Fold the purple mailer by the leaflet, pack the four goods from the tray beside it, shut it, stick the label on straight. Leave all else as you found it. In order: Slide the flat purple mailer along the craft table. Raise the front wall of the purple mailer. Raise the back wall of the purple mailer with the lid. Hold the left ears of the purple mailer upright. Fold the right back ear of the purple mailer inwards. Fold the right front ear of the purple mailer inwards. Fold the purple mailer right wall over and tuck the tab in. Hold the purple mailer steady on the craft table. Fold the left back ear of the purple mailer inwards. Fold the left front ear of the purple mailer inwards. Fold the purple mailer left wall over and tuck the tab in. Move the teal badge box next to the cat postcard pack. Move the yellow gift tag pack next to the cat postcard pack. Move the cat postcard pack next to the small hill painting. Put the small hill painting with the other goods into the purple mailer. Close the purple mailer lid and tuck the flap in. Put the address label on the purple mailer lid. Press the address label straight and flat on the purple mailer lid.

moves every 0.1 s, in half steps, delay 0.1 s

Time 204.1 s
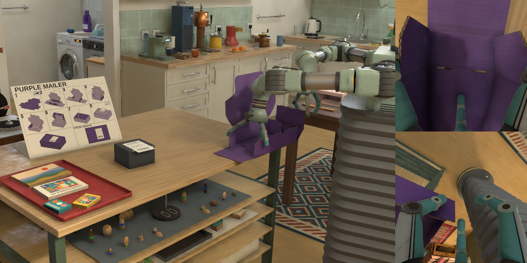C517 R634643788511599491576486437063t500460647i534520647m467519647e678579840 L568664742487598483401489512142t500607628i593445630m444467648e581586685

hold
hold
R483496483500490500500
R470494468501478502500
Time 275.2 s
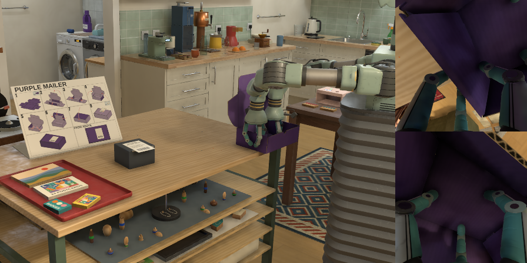C517 R592668770499600499432499426098t500443647i549528647m451529647e646598815 L569663737500600500567499574032t500547647i510494647m488493647e577577672

Lt500499499i494503499m505503499
Li495503500m505503500
Lt500499500i500501500
Rm499500501 Lt500499500i498502499
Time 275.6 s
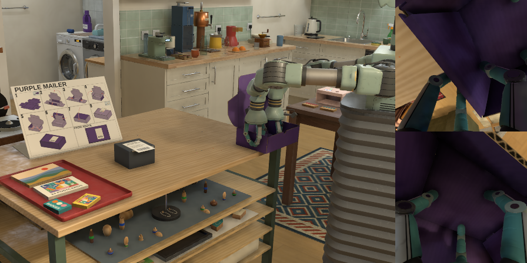C517 R592668770499600499432499426098t500443647i549528647m451529647e646598815 L569663737500600500567500574027t500548646i506496648m492495647e577577672

L500498500t500494499i491505494m507504495
Ri500502500 L501498502t500487498i484509489m514508490
Ri501502500 L501496502t500482497i479512485m518511486
Rt500502500 Li480511486
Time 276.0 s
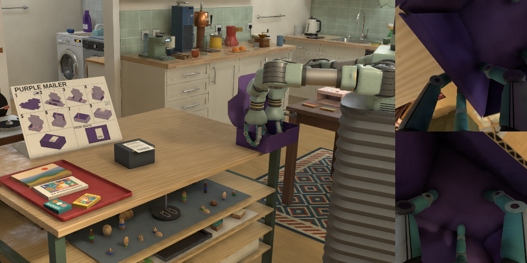C517 R592668770499600499432499426098t500443647i549528646m451528647e646598815 L569663737500600500567500574020t500542646i505498646m494497646e577577672

Lt500488498i478512486m520510487
L504494505t500490498i478511486m521510487
Li477511486m522510487
Ri501503502 Lt500489497i477512484m523511485
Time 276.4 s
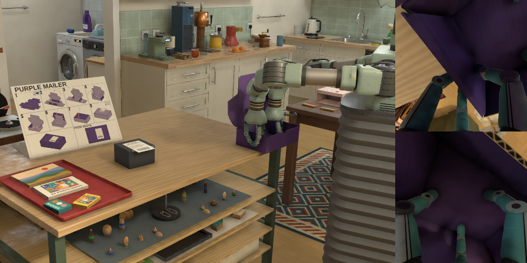C517 R592668770499600500432499427098t500442646i549528646m451528647e646598816 L569663736500600500567500574015t500535645i504499647m494499647e577577672

Rt500503501
L504496503t500488497m524511484
Rm498501501
hold
Rt500503500 Li476512483m524511484
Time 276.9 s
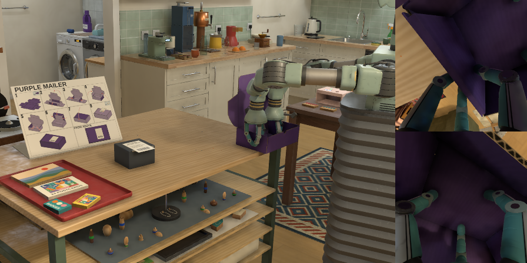C517 R592668770499600499432499426098t500443647i549528647m451528647e646598816 L569663736500600500567500574014t500535646i504499648m494499648e577577672

hold
Ri501503501
Lt500488496m525512483
Rt500504500
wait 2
Ri501503501m497501500 L503496505t500480493i468516473m532516473
L503494505t500477491i466518469m535518469
L504492505i465518468
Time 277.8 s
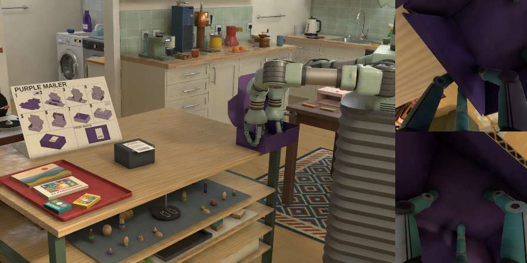C517 R592668770499600499432499426098t500443646i549529646m451529646e646598816 L569663736500600500567500574013t500533645i504500648m495500648e577577672

L504490505
Rt500503501 Lm535518469
L504488505t500479492
Rm497500501 L504486505
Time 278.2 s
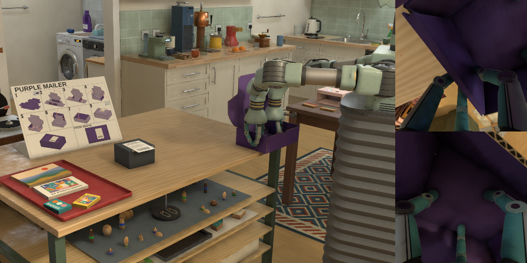C517 R592668770500600499432499426098t500443647i549528646m451529646e646598816 L569663736500600500567501574010t500530645i505501648m495500648e577577672

L505484506
Lt500482493
L503482507t500483493
Ri502504501 Lm535516469
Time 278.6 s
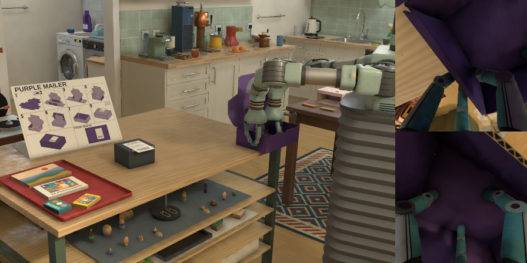C517 R592668770499600499432499426098t500443647i549528646m451528646e646598816 L569663736500600499567501574007t500525644i505502648m495502648e577576672

Lt500485493
Rt500504500m496501501 Li465515469
L506486508
Rm496501501
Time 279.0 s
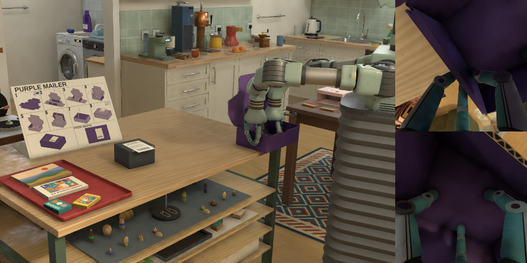C517 R592668770499600499432499426098t500443647i549528646m451528646e646598816 L568662736500600499567501574006t500523643i505502648m495502647e577576672

Rm496501501
Rm496501502 L504488509t500491496i469513475m531513475
L504494509t500494498i472511479m528511479
L504500509t500496499i474510482m525510482
L506504508t500497499i476509484m524509484
Rm496502501 L506508508t500498499i477508485m523508485
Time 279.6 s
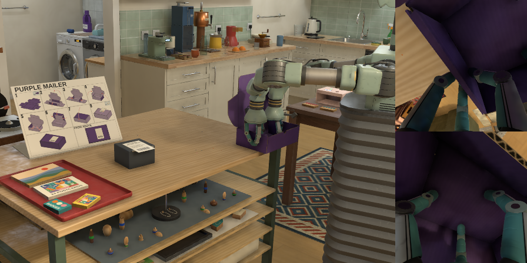C517 R592668770499600499432499426098t500443647i549528646m451528647e646598816 L568663736500600499567501574006t500523644i505502648m495502648e577576672

L505514506i478508486m522508486
L505516506t500499499i479508486m521508486
Rm496502500 Li479507487m521508487
Lt500499500m520507487
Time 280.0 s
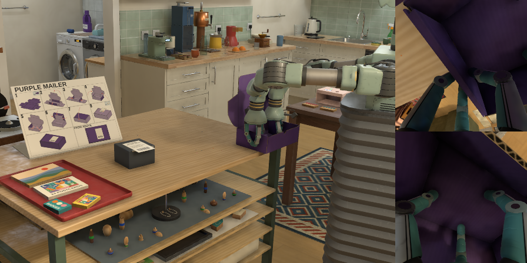C517 R592668770498600499432498426098t500443647i549529646m451528647e646598816 L568664736499600500567500574007t500523643i505502648m495502648e577577672

Ri502504502 Lt500500501i480507487
hold
Lm520507488
Lt500499499i485505491m515505491
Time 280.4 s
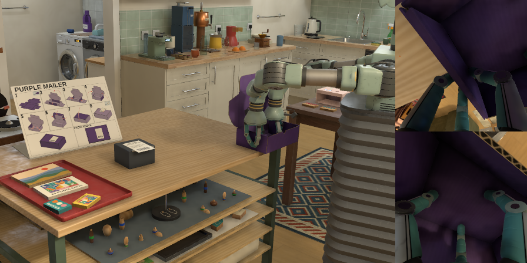C517 R592668770499600499432499426098t500443647i549529647m451528647e646598816 L568664736500600500567500574007t500524644i505502648m495502648e577578672

Rm495502500 L505502506i495502498m505502498
Ri502503501 L505498506t500501500i501500500m499500500
L505496506t500503501i502499500m498499500
L506488504t500504501i502500499m497500499
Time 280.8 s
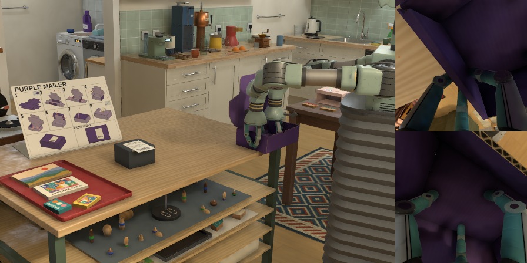C517 R592668770499600499432498426098t500443647i549529647m451529647e646598816 L569664736500600500567500574009t500524644i507500649m494499649e577578672

Ri502503500 L510456502t500509501i508496498m491496498
L514420498t500518501i523486496m476486496
L520392495t500525501i534479494m466479494
Ri502503501 L517390490500494500500t500528501i537477494m464477494
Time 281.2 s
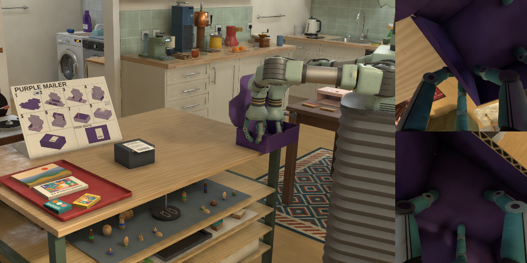C517 R593668771499600499432499426098t500444646i549529646m451529646e646598816 L571654736500600500567500574052t500544646i526487646m474487645e577571671

L494418478502468499500t500526501i526483500m474483500
Ri503502501 L466450470504440500500t500516500i512491502m488492502
Rt500502501 L446476461507418501500t500505500i503497503m497498503
L437484459507410501500t500498500m501500502
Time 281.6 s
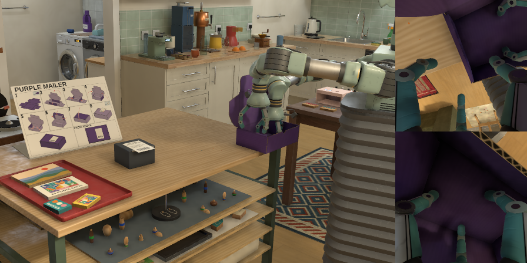C517 R593668771499600499432499426098t500444646i549530646m451529646e646598815 L569644733499600502551499586107t500568647i550471645m449471645e577565666

Ri503501501m495501500 L436486457507406501500t500495500i499501501
L436488457508406498500t500494500
L437488459508406498500t500494500
Rt500502500 L434488463510406498500t500494500
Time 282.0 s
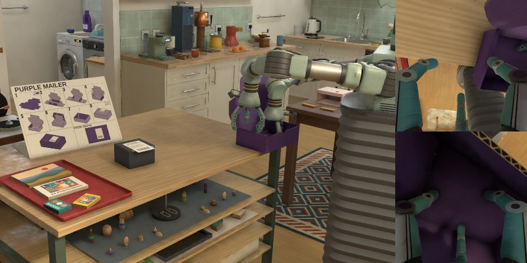C517 R592668770500600499432499426098t500443647i549529646m451529646e646598815 L557641725497600506492494600101t500561647i550471647m450471647e577566656

L432486468510406498500
Rm495501501 L430486473510406498500
L428486487512406497500
L428486501512406497500
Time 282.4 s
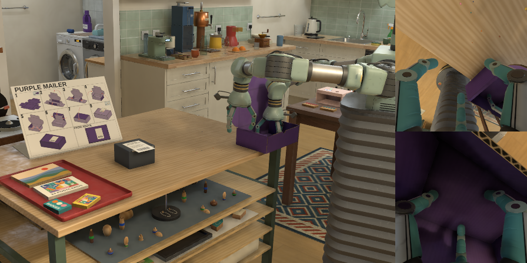C517 R592668770499600499432499426098t500443647i549529646m451528646e646598815 L545639720494599510441489580098t500557647i549472647m451471647e576568652

L432488519513406494500
L437488536513408494500
L446490550514408491500
L451490556514408491500
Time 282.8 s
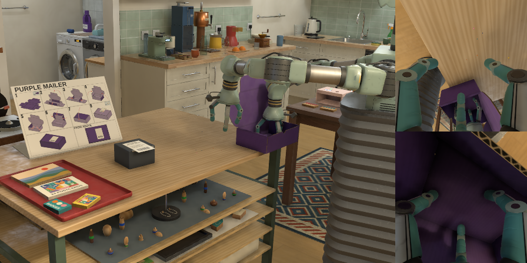C517 R592668770499600499432499426098t500443647i549528646m451528647e646598815 L534637725492599513408488537098t500557647i549472647m451471647e576571658

L455492561515406491500
Rm494502501 L461490563514412491500
L489494561511436495500
L520496561
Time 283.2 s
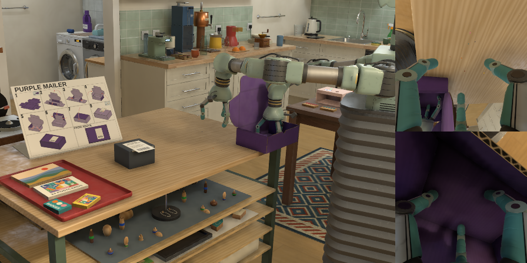C517 R592668770499600499432499426098t500443647i549528646m451528647e646598815 L527636734490598516401492492098t500557647i549472647m451471647e577573668

L543498559
Rt500502501m494502500 L551498551500498500500
L544496508497506495500
L536496459494510492500
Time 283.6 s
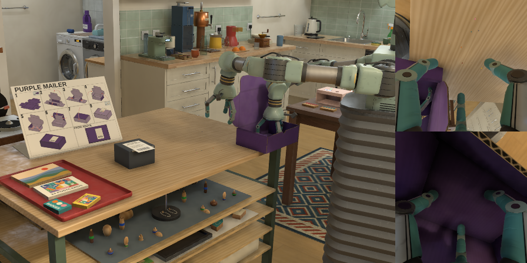C517 R592668770499600499432499426098t500443647i549529646m451528647e646598815 L535636743490598516402492483098t500557647i549472647m451471647e578572674

L542496430492508484500
L560496430491504480500
L581498451494496478500
Rt500502500 L593498476498490481500
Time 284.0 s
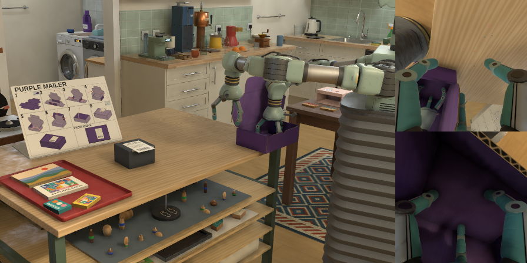C517 R592668770499600500432499426098t500443647i549528646m451528647e646598815 L542635733498599513401500486098t500557647i549472647m450472647e577571665

L598500507507482486500
L599504531513476490500
L591506557516466492500
L576508577519460493500m497492499
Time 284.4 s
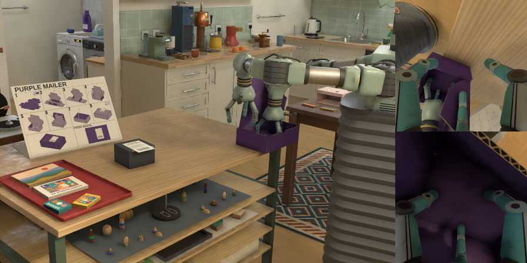C517 R592668770499600499432499426098t500443647i549528646m451528647e646598816 L557636734503599516404508475095t500557647i549472647m453478647e576572658

Rm493503500 L551510591520454495500m497491499
L526510594519454498500m496492499
L509508571513466499500
L502504532506484499500
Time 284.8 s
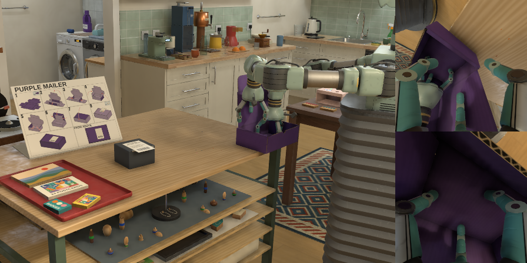C517 R592668770499600499432499426098t500443647i549529646m451528646e646598815 L565638749500596528414514450098t500557647i549472647m452469646e576578664

L498496472496512502500m496499499
L498490421487536501500
L499486384481550502500m497501500
L501488376481550502500m499502500
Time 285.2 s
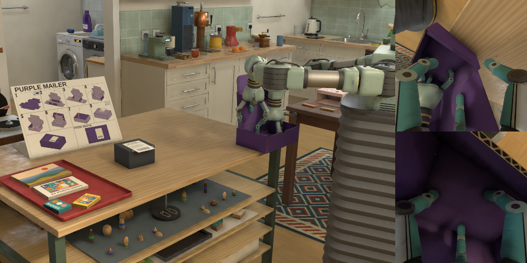C517 R592668770499600499432499426098t500443647i549529646m451529646e646598815 L565637740502597523408511462100t500557647i549472647m449468646e576576658

L503492408487536501500m500502501
Lm501503501
Lm502502501
Ri503501502
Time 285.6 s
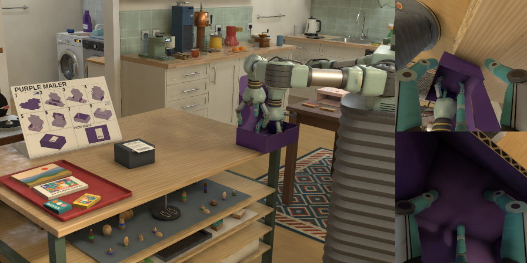C517 R592668770499600499432499426098t500443647i549529646m450528646e646598815 L566636729504598518403509476099t500557647i549472647m449470647e576573650

L500498500497500499500
Rm494502501
hold
hold
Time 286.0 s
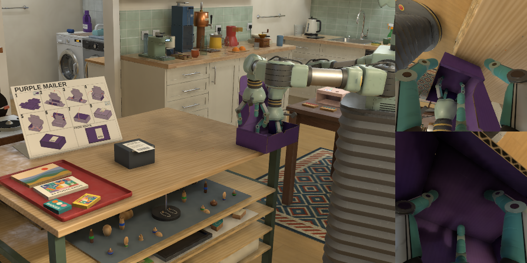C517 R592668770499600499432499426098t500443647i549529647m450529647e646598815 L566636728505598517403509476098t500557647i549472647m450471647e576572650

R508486498t500506500i498498500m503499500 L502486481500502500500t500509500i508495500m492496500
R510442498t500505500i497498500m503498500 L504470461500504500500t500517500i515491500m485492500
R509398496 L511458444502504499500t500521500i521488499m479488499
R513364494t500501500i497498500m504498500 L523452436502504499500t500525495i523487494m478487494
R527362492i496498500m504498500 L532452436502506499500t500525489i523487487m478487487
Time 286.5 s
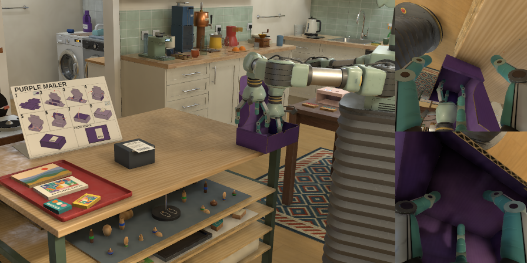C517 R593662771500600500432500426092t500448647i547527647m452527647e646593817 L565632724505598517403509477132t500574647i564463647m436463647e577570644

R540368490t500502500m504498500 L535452437t500526482i524486483m477486483e515472442
R556378492t500506499i493496499m507496499 L535454442500506500500t500520485m482489486
R567386493t500520497i477487495m524486495 L533456443500506500500t500512490
R578392497t500506500i493496499m508496499 L534456445502506499500t500503496m496498497
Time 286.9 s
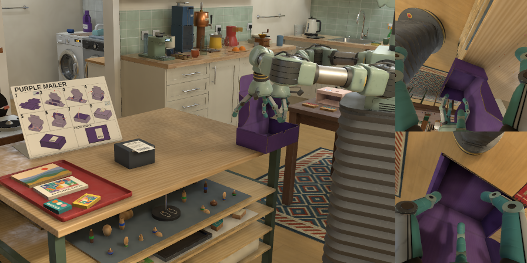C517 R598639769499600500432500426083t500450646i543525647m457525647e647580820 L571625713506598518402509480142t500606631i592447632m409447632e580566633

R584396505t500494501i506504501m494504501 L534454445502506499500t500500499
R585398517 L535454444
R585400531 L535454444500506500500
R583402545 L535456444500506500500
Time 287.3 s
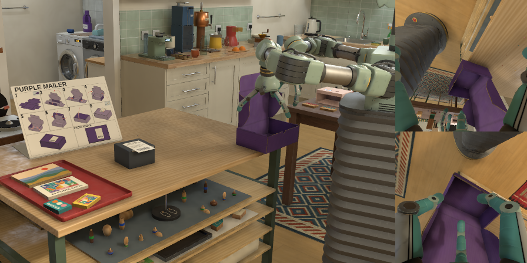C517 R613620770499600500432500426079t500452647i540524647m460524647e656566827 L577617703507598519402510484142t500609627i595445629m405445629e584561621

R579404556 L535456444500506500500
R577406561 L535456444501506497500
R575406562 L535456444501506497500
R575406562 L535456442
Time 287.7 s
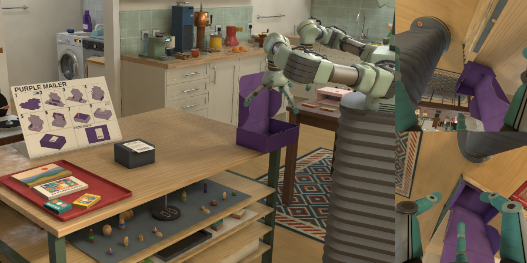C517 R624606778499600500432500426082t500451647i542525647m458525647e666559833 L581610694507598519401510487142t500609627i595445629m405445629e588560614

R571410557 L534458445500506500500
R552436540 L526468461500504500500
R530466521 L515482480
hold
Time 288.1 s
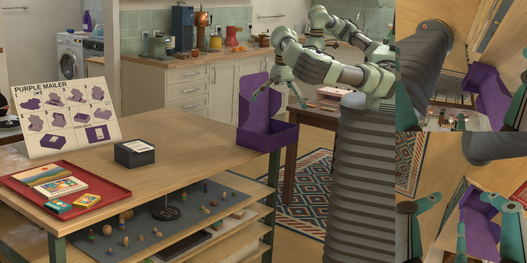C517 R635591787499600500432500426082t500451647i542525647m458525647e681551837 L587604685508598520401510490142t500609627i595445629m405445629e593558606

R501496502
hold
hold
hold
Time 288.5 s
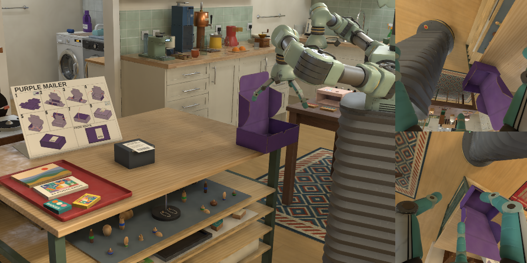C517 R636590789500600500432500426082t500451647i542525647m458525647e683550838 L587603685509598519401511490142t500609627i595445629m405445629e594558605

hold
R506498499 L506496499
R506498499 L506496499
L506496499
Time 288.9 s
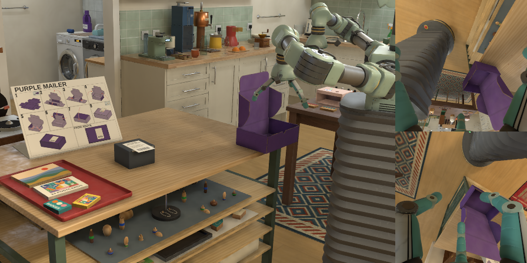C517 R637590788500600500432500426082t500451647i542525647m458525647e683550838 L587603684509598519401511490142t500609627i595445629m405445629e594558605

hold
hold
hold
B502502501
B505506502
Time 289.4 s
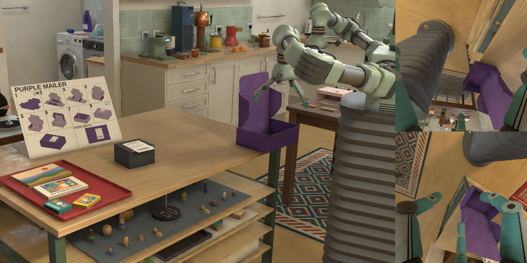C517 R637590788500600500432500426082t500451647i542525647m458525647e683550838 L588603684509598519401511490142t500609627i595445629m405445629e594558605

B508510504
B512514506
B516518508
B519522510
